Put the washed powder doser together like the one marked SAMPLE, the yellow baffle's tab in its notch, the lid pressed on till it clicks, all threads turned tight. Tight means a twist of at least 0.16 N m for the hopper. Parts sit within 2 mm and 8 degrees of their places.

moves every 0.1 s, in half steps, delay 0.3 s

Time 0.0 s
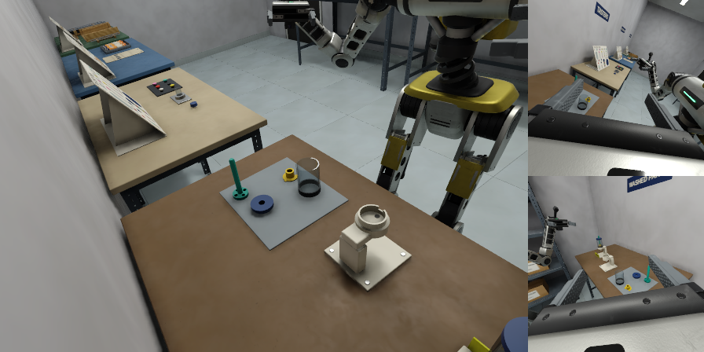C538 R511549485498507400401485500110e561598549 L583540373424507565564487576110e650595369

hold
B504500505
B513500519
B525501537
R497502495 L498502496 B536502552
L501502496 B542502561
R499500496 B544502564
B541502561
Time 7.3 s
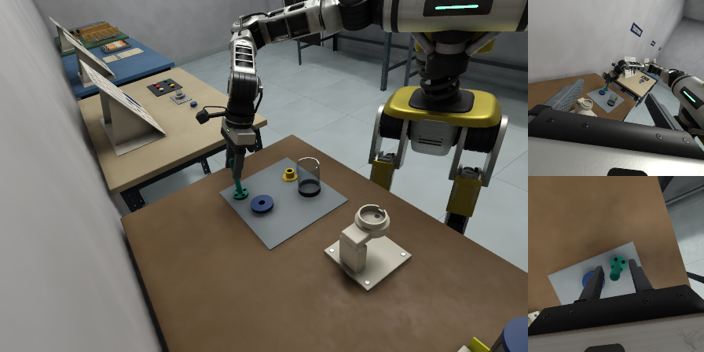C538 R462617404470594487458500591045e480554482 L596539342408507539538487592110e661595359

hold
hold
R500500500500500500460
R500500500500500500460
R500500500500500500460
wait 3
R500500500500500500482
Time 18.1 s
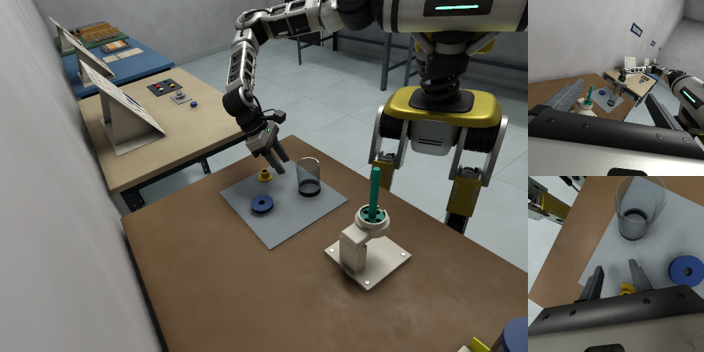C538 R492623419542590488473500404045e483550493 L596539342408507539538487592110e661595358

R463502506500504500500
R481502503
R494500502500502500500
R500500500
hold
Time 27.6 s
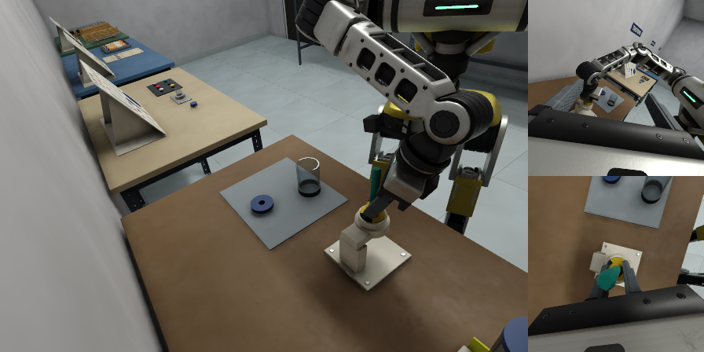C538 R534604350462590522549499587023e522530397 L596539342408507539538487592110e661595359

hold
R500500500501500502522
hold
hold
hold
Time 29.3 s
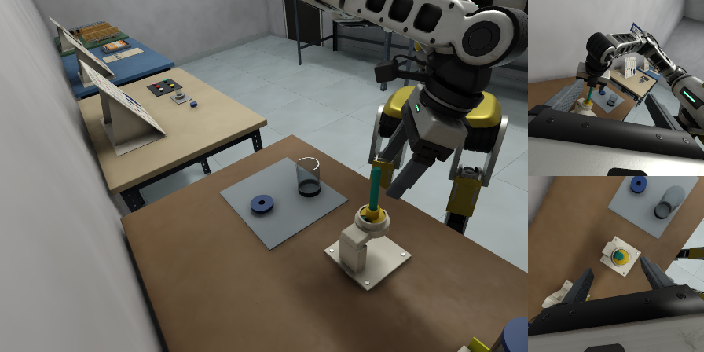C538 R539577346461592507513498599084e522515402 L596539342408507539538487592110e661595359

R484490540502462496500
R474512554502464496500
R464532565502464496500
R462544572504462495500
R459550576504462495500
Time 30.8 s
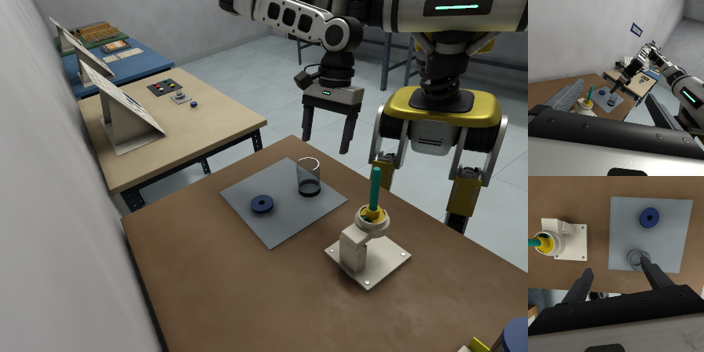C538 R517596394481596480420496560084e479524455 L596539342408507539538487592110e661595358

R487532535502482499500
R493518519502490499500
hold
hold
hold
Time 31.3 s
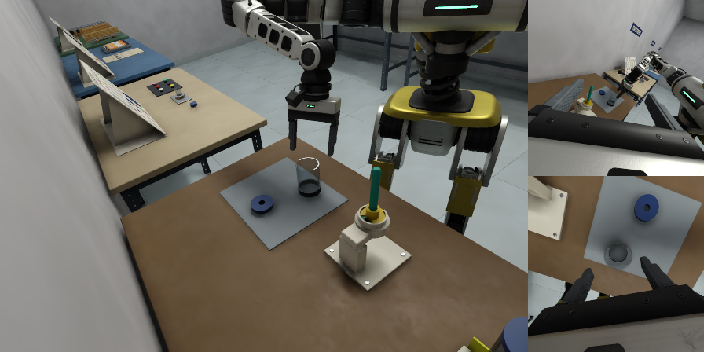C538 R512607406487597480409496541084e478532472 L596539342408507539538487592110e661595358

R494508494511496495500
R489516488521492488500
R487524485526490485500
R488532486526488485500
R494548492517492489500
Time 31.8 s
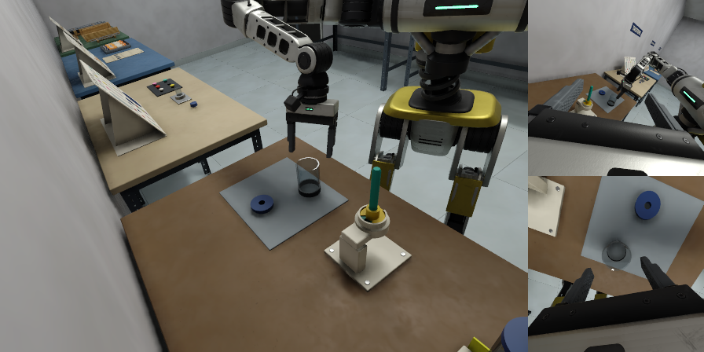C538 R511609405491599487407497538084e477532468 L596539342408507539538487592110e661595358

R498558497507496496500
R497552499e499530484
R499538498500500500500e498534494
R500520500
hold
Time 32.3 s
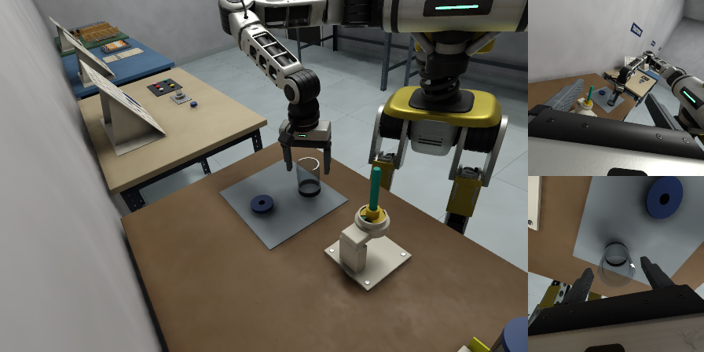C538 R509621402500600500405500532084e477536459 L596539342408507539538487592110e661595358

R500500500
hold
R500500500500500500460
R500500500500500500460
R500500500500500500460
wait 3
R500500500500500500460
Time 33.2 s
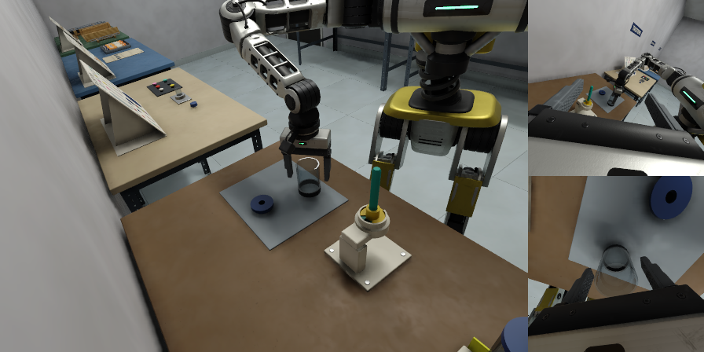C538 R509624402500600500405500532084e477538459 L596539342408507539538487592110e661595358

R500500500500500500490
R500500500500500500490
R500500500500500500490
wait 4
R500476500500490500500
R502452499500478500500
R503434491500470500500
R509428482500466500500
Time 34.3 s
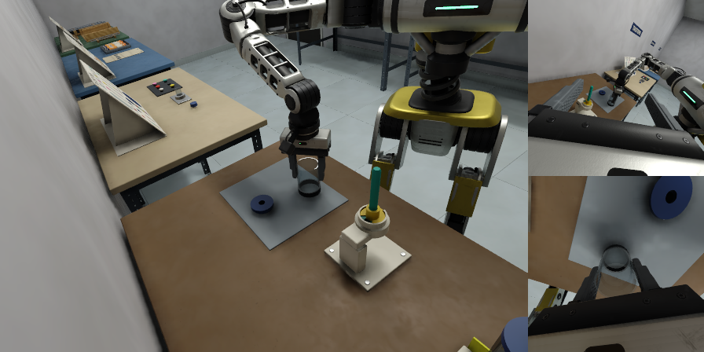C538 R509622402500600500404500529057e477538460 L596540342408507539538487592110e661595358

R515428468500464500500
R519432461500462500500
R522434454500462500500
R524434453500462500500e515462451
R524434453500462500500
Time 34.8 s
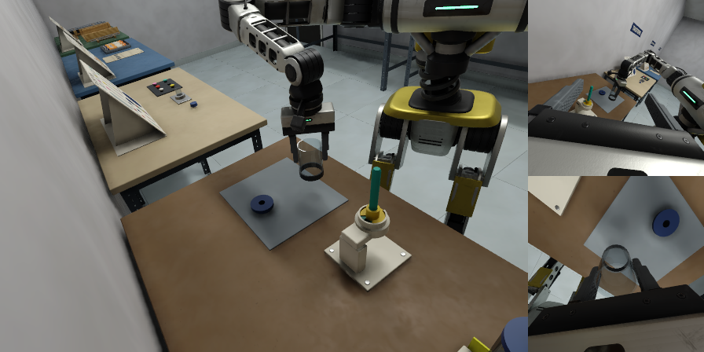C538 R512603396500600499400500498057e478531457 L596539342408507539538487592110e661595358

R522434454500462500500
R522434454500464500500
R521434452500464500500
R521434452500464500500
R524434453500462500500
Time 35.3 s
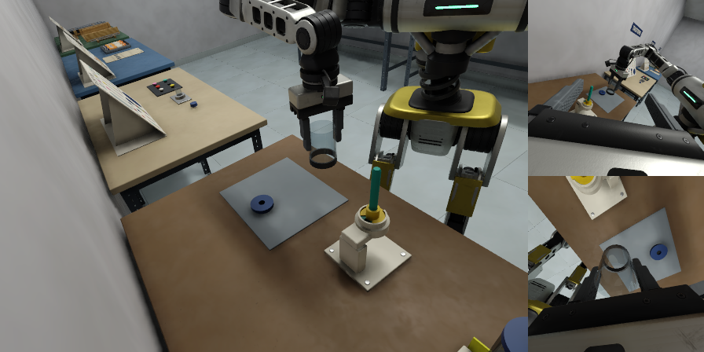C538 R519586384500600500407500463057e482522446 L596540342408507539538487592110e661595359

R524436453500462500500
R524440450500462500500
R525448447500464500500
R525458444500464500500
R529472439500462500500e542486448
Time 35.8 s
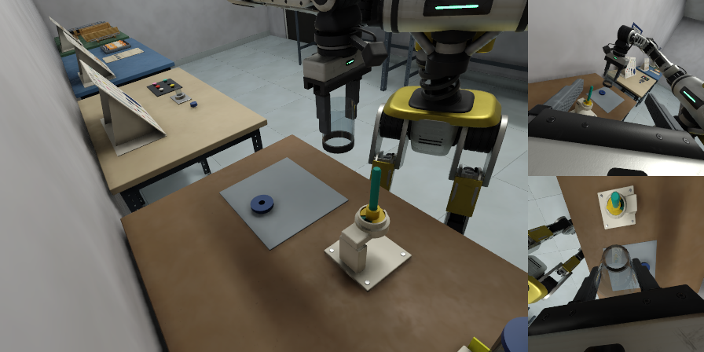C538 R525568371500600500425500433057e489515433 L596539342408507539538487592110e661595359

R531486436497462499500
R531510436498466501500
R527538441500470500500
R516570463500482500500
R505588487
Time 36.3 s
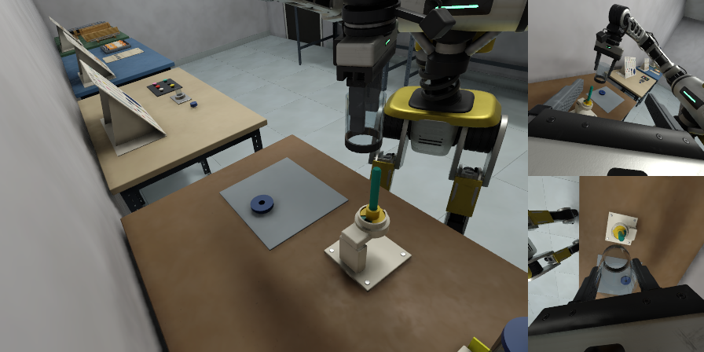C538 R533562354500600500452500412057e500514419 L596539342408507539538487592110e661595359

R500592500497498499500
R498584501
R500566500
R500544500
R500520500
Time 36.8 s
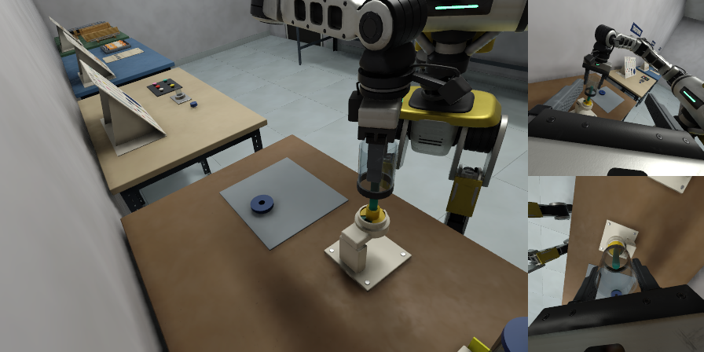C538 R535584349500600500460500408057e501524413 L596539342408507539538487592110e661595359

hold
hold
R500514500
R500528500
R500530500
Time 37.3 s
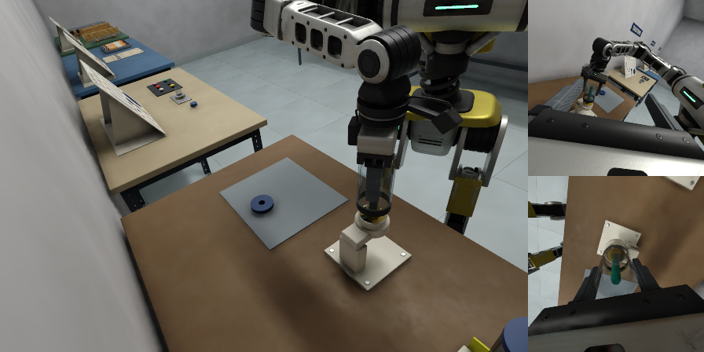C538 R535590349500600500460500408057e500527413 L596539342408507539538487592110e661595359

R500522500
R500516500
R500512500500508500500
R500508500500542500500
R500504500500580500500e503488501
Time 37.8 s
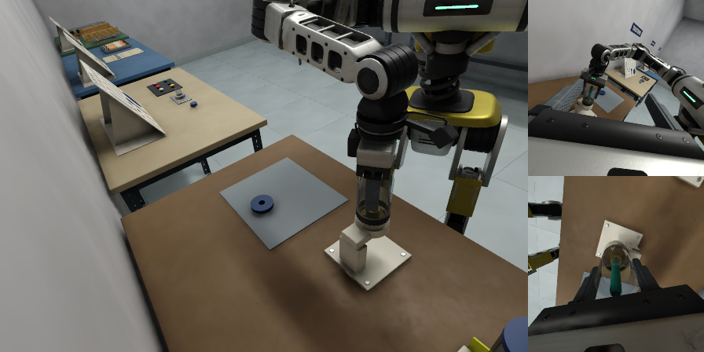C538 R535596349500600500460500408057e500530412 L596539342408507539538487592110e661595359

R500502500502600499500
R500502500502604499500
R501502502502604499500
R501502502502604499500
R501502502502602499500
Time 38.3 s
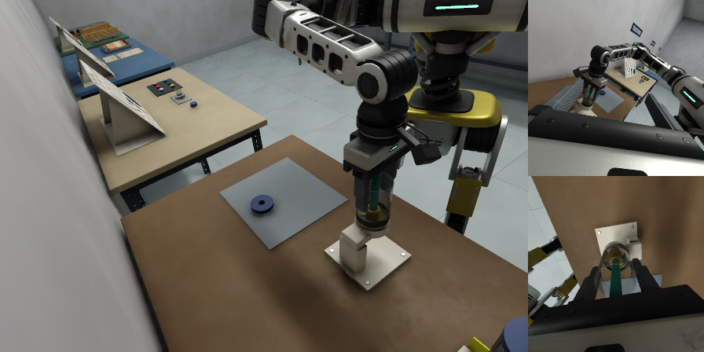C538 R535597349500600500411500455057e501528412 L596539342408507539538487592110e661595359

R501502502502602499500
R501502502501604497500e504486499
R501502502501604497500
R501502502501604497500
R503502501501604497500
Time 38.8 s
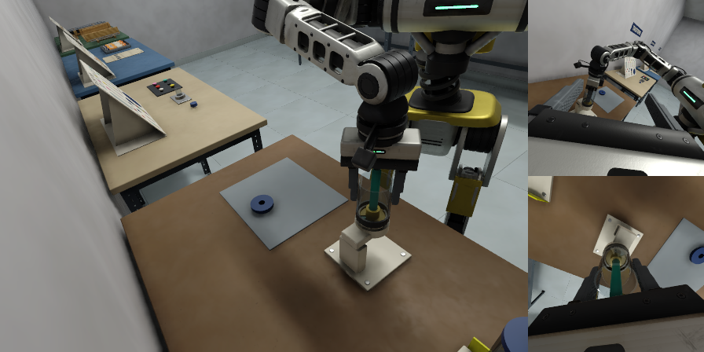C538 R534597349500600500412500547057e502526412 L596540342408507539538487592110e661595358

R503502501501604497500
R503502501501602497500
R503502501499602498500
R503502501499604498500e509482499
R503502501499604498500
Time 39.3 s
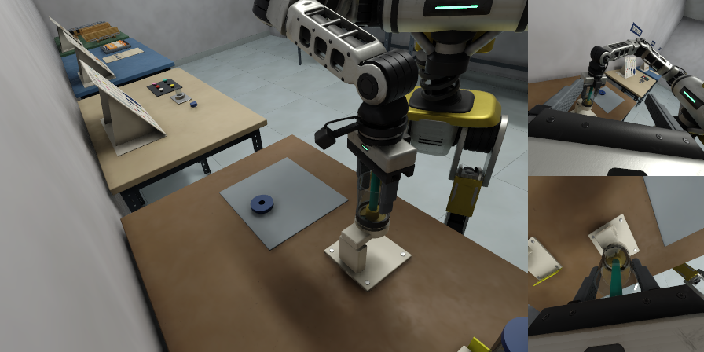C538 R534597349500600500488500599057e503522411 L596539342408507539538487592110e661595358

R502502499499596498500
R502502499499560498500
R502502499499522498500
hold
hold
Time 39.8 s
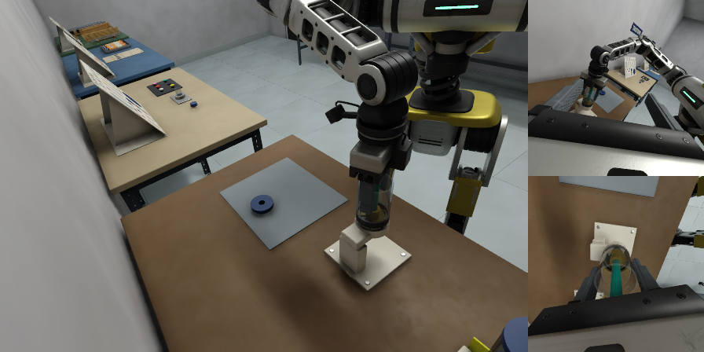C538 R534597350500600500565500576057e506519411 L596539342408507539538487592110e661595358

R502502499499500498513
hold
hold
hold
R500500500500474500500
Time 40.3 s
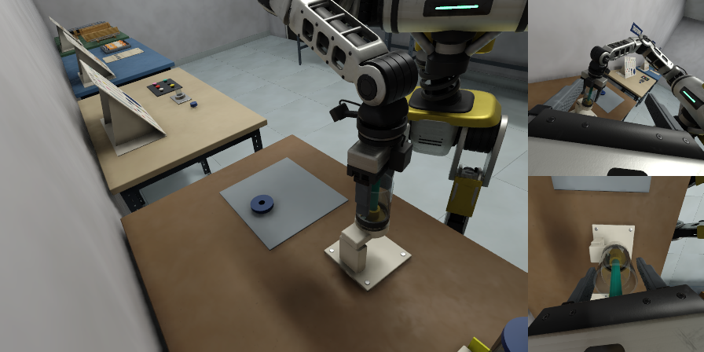C538 R535598350500600500567500574070e506519411 L596540342408507539538487592110e661595358

R500500500500432500500
R500500500500402500500
R500500500498392501500
R499500498498392501500
R500500500500392500500
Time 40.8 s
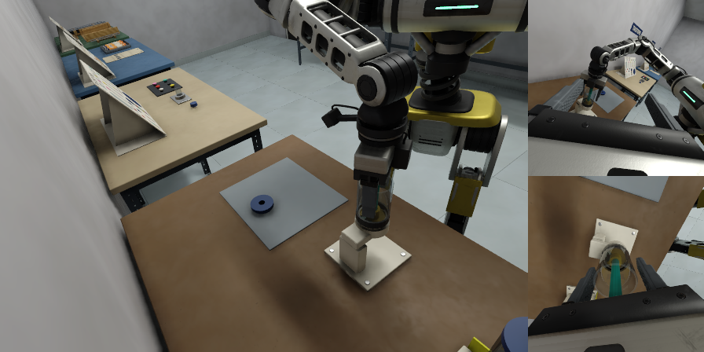C538 R535598350500600500530499595070e504521411 L596539342408507539538487592110e661595358

R500500500500390500500
R500500500500390500500e497508499
R500500500500392500500
R500500500500392500500
R500500500500390500500
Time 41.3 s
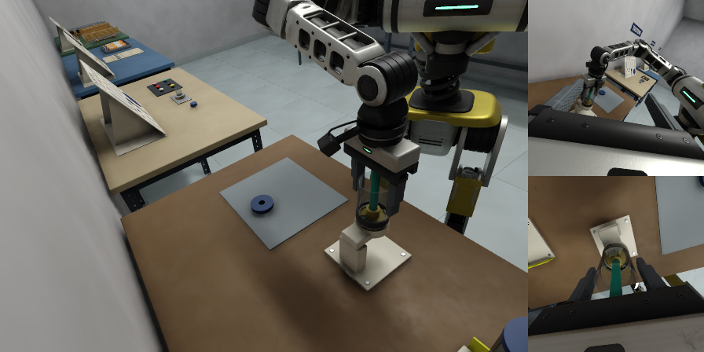C538 R535598349500600500435500576070e502525411 L596539342408507539538487592110e661595358

R500500500499390498500
R500500500499392498500
R498500501500392500500
R500500500498392501500
R500500500498390501500
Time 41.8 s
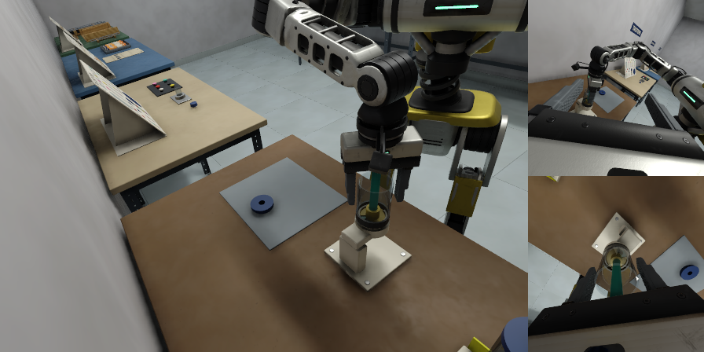C538 R535598350501600500401501485070e501528412 L596539342408507539538487592110e661595359

R500500500500390500500e498504501
R500500500500392500500
R500500500500392500500
R500500500500390500500
R500500500500390500500
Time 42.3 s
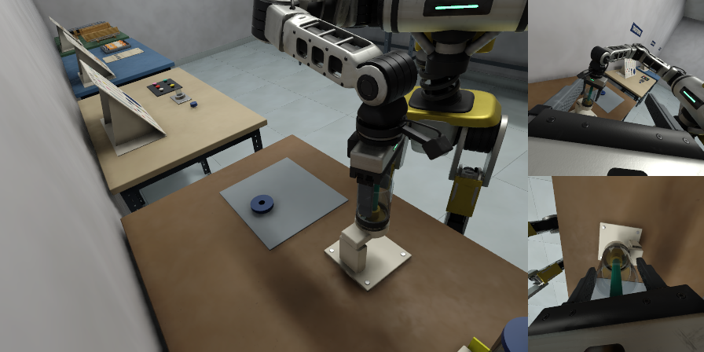C538 R535598350500600500460500408070e500531412 L596539342408507539538487592110e661595359

R500500500500392500500
R500500500500392500500
R499500498500392500500e500502500
R500502500500390500500
R500500500500390500500
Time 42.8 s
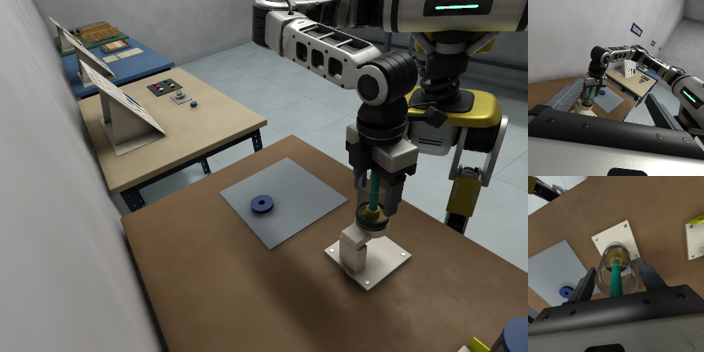C538 R535597350500600500556500417070e500533412 L596539342408507539538487592110e661595359

R500500500500392500500
R500500500500392500500
R500500500500414500500
R500500500500458500500
hold
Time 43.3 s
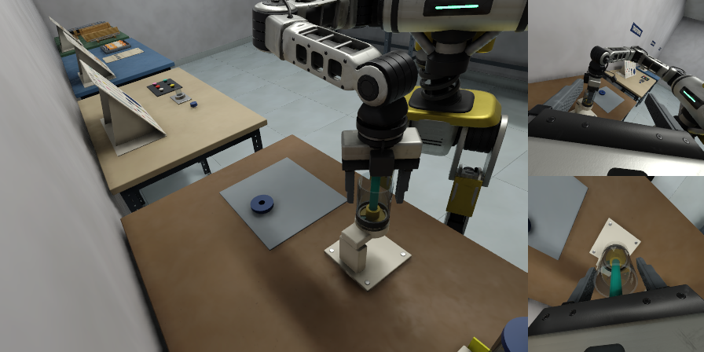C538 R535598349500600500600500504070e499535412 L596539342408507539538487592110e661595359

hold
R500500500500500500460
R500500500500500500460
R500500500500500500460
R500500500500500500490
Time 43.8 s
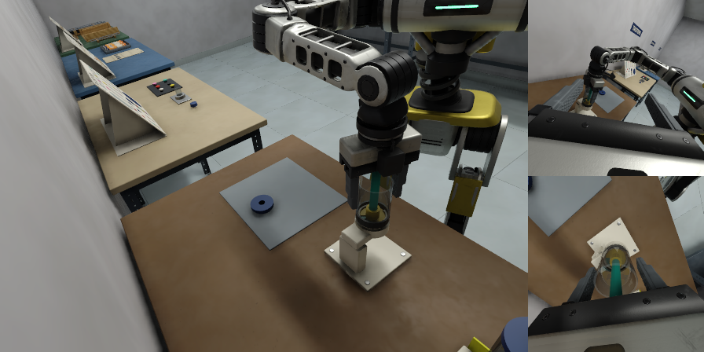C538 R535598349500600500597500522057e499535412 L596539342408507539538487592110e661595359

R500500500500508500490
R500500500500544500490
R500500500500584500500e499490503
R500502500500606500500
R500502500500610500500
R500502500500608500500
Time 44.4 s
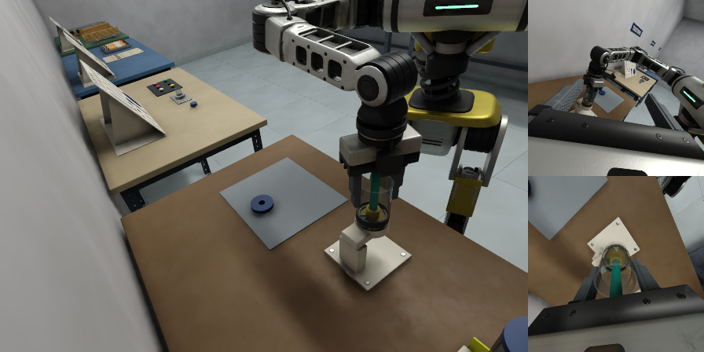C538 R535598349500600500600500501057e499535412 L596539342408507539538487592110e661595359

R500502500500608500500
R500502500500608500500
R500502500500608500500e501488502
R500502500500610500500
R500502500500610500500
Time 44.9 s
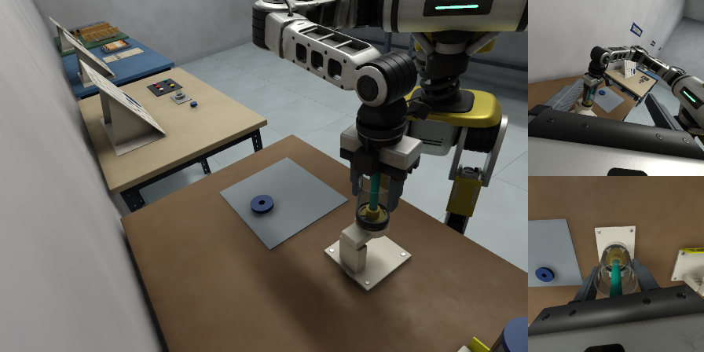C538 R535598349500600500554500416057e500533412 L596539342408507539538487592110e661595359

R500502500502608499500
R500502500502608499500
R500502500502610499500
R500502500502610499500e504486499
R500502500502608499500
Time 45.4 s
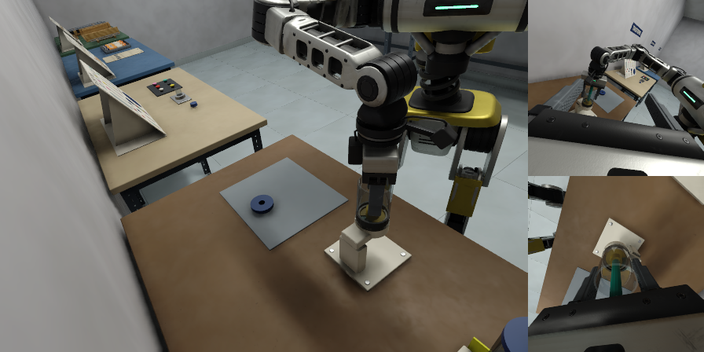C538 R535598349500600500458500409057e500531412 L596539342408507539538487592110e661595358

R500502500502608499500
R500502500501610497500
R500502500501610497500
R500502500501608497500
R502502499501608497500
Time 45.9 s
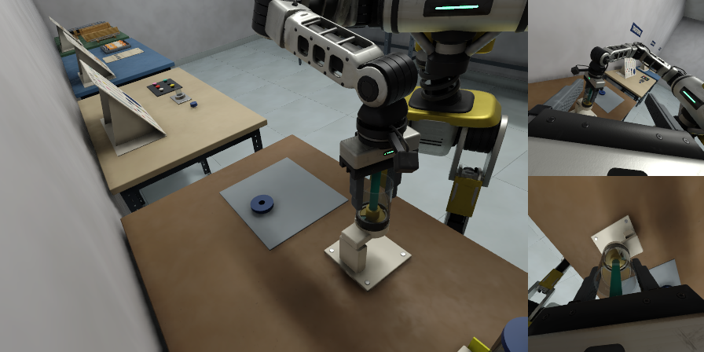C538 R535598349500600500401500488057e501528412 L596539342408507539538487592110e661595358

R502502499501608497500
R500502500499610498500e504484499
R500502500499610498500
R500502500499608498500
R502502499499608498500
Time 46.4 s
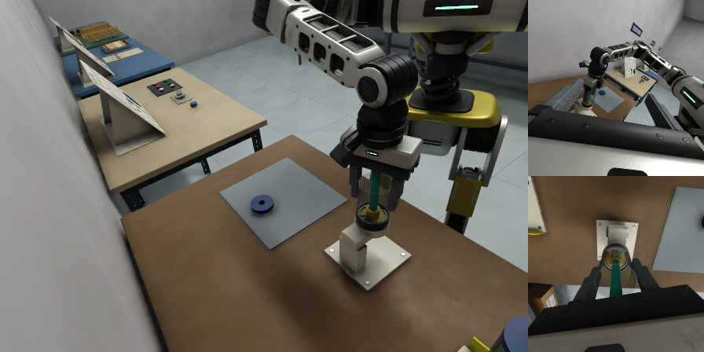C538 R535598349500600500436500577057e502525411 L596539342408507539538487592110e661595358

R502502499499608498500
R500502500499608498500
R500502500499602498500e509482499
R500502500499564498500
R500502500499524498500
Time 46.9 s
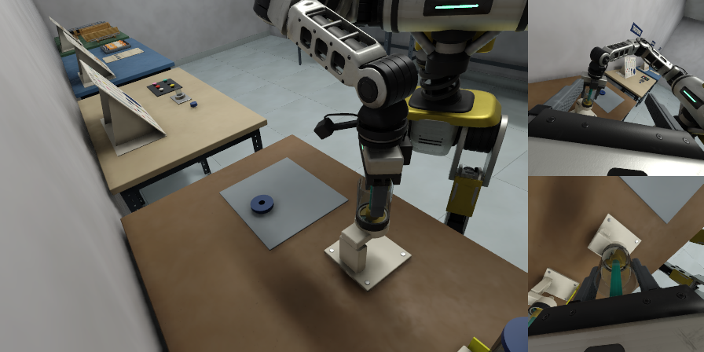C538 R535598349500600500531500595057e504522411 L596539342408507539538487592110e661595359

hold
hold
R500502500499498498513
hold
hold
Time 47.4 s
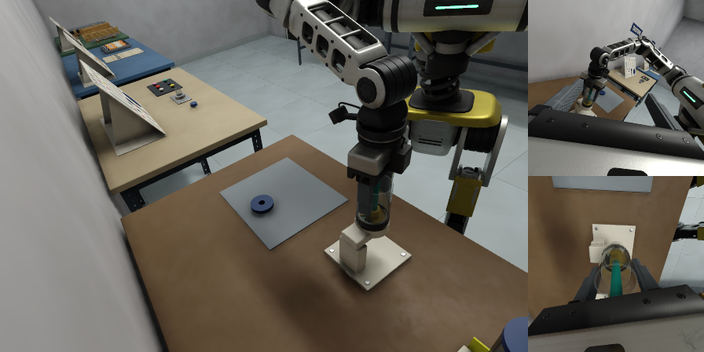C538 R535598349500600500566500575057e505520411 L596539342408507539538487592110e661595359

hold
R502498499500492500500
R502500499500456500500
R500500500498416501500
R498500501498396501500
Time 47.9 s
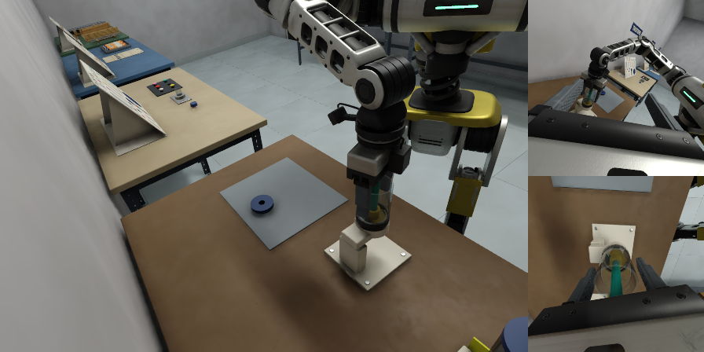C538 R535599350501600500565500576070e505520411 L596539342408507539538487592110e661595359

R500500500500392500500
R500500500500392500500
R500500500500392500500
R500500500498392501500
R500500500500392500500
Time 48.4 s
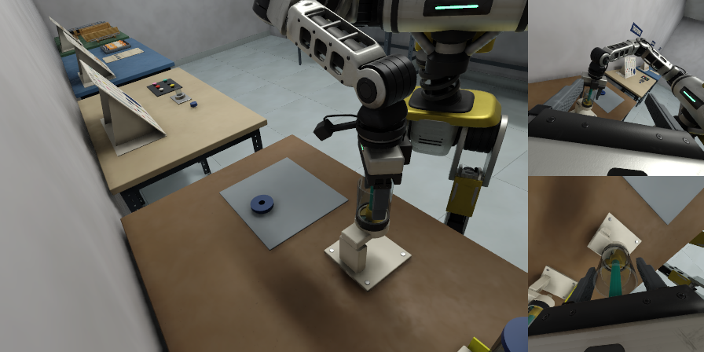C538 R535599349501600500489500599070e503524411 L596539342408507539538487592110e661595359

R500500500500392500500
R499500498500392500500e498504501
R500502500498392501500
R500500500497394499500
R500500500500394500500
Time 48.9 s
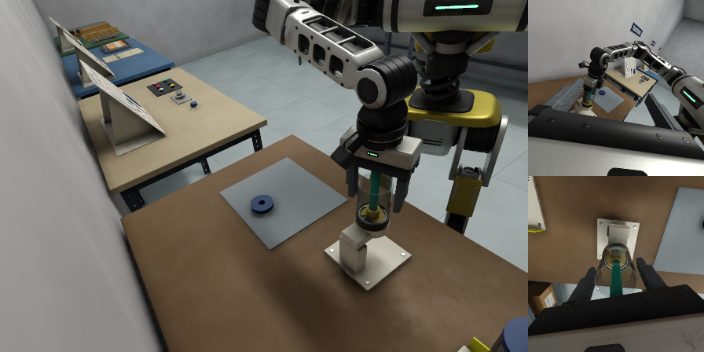C538 R535599349500600500410500544070e502527411 L596539342408507539538487592110e661595359

R500500500500392500500
R500500500500392500500
R500500500500392500500
R500500500500392500500
R500500500500392500500
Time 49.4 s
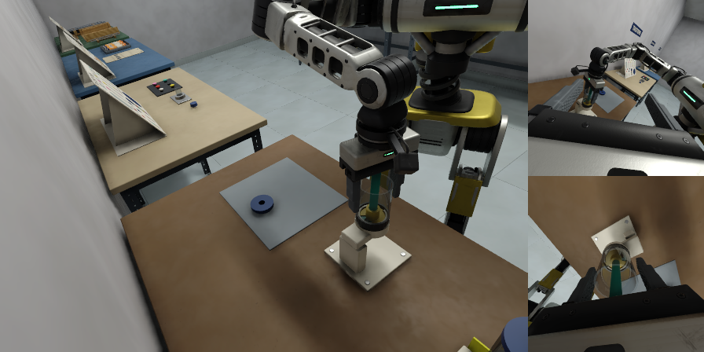C538 R535599349500600500414500449070e500530412 L596539342408507539538487592110e661595359

R500500500500392500500
R500500500498392501500e498504501
R500502500500392500500
R500500500500400500500
R500500500500436500500
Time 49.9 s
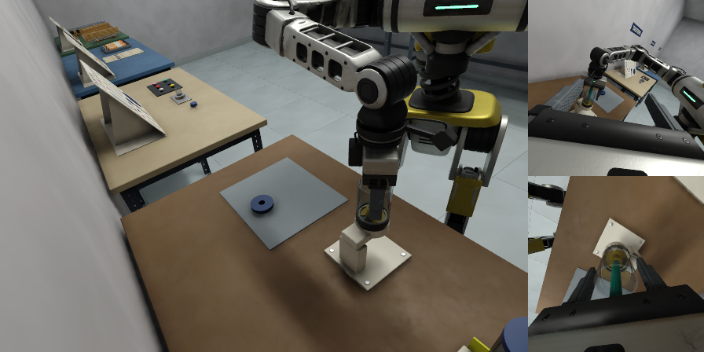C538 R535599349500600500497500400070e500533412 L596539342408507539538487592110e661595359

hold
hold
hold
R500500500500500500495
hold
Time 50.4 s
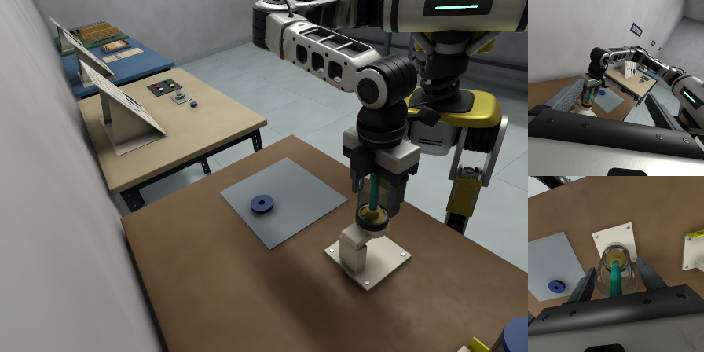C538 R535599349500600500553500415070e500534412 L596539342408507539538487592110e661595358

R500500500500500500495
hold
R500500500500500500495
hold
R500500500500500500495
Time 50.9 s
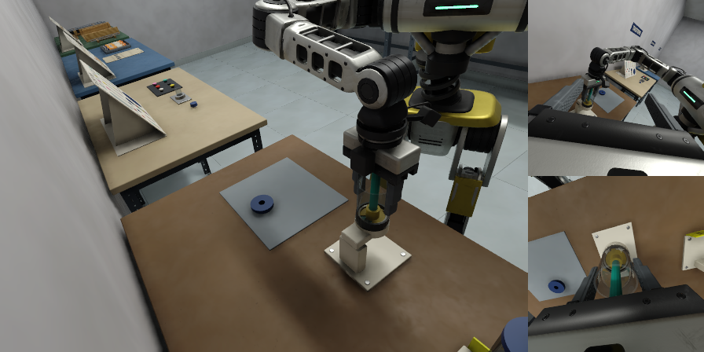C538 R535599349500600500553500415060e500534412 L596539342408507539538487592110e661595358

hold
R500500500500524500500
R500500500500564500500
R500500500500590500500e503490498
R500500500500600500500
R500500500500602500500
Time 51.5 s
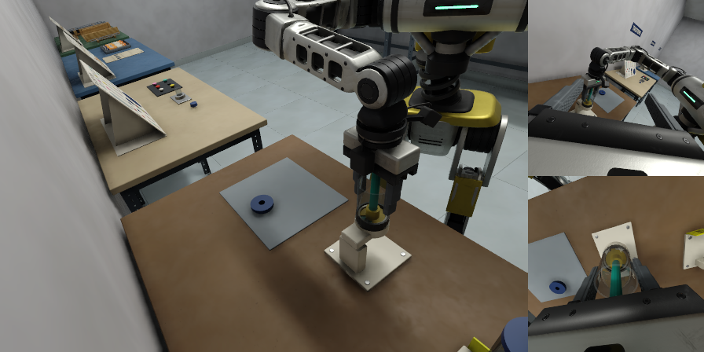C538 R535599350500600500541500409058e500534412 L596539342408507539538487592110e661595358

R500500500500602500500
R500500500500600500500
R500500500500600500500e501490502
R500500500502602499500
R500500500502602499500
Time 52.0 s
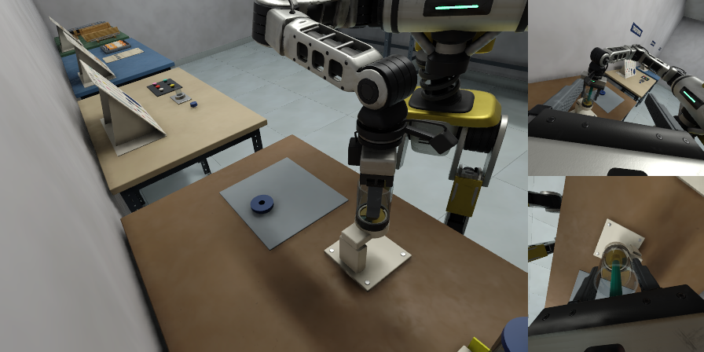C538 R535599349500600500452500412058e500532412 L596539342408507539538487592110e661595358

R500500500500602500500e503488501
R501500502502602499500
R501500502502602499500
R501500502499602498500
R501500502499602498500e504484499
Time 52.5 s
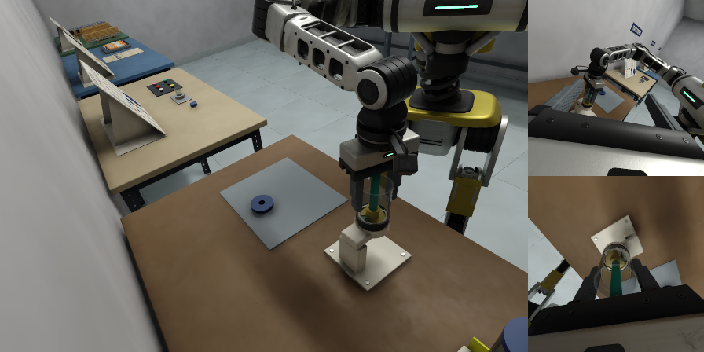C538 R535599349500600500401500487058e501529411 L596539342408507539538487592110e661595359

R501500502501602497500
R501500502501600497500
R503500501501600497500
R503500501500602500500
R503500501500602500500
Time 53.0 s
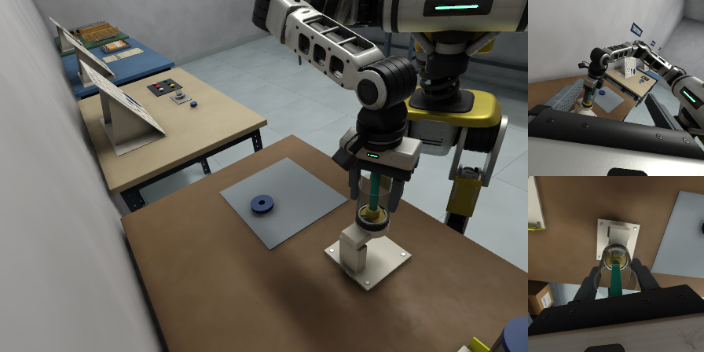C538 R534599349500600500431500573058e502526411 L596540342408507539538487592110e661595358

R503500501499580498500
R500500500499544498500
hold
hold
R497500499500502500526
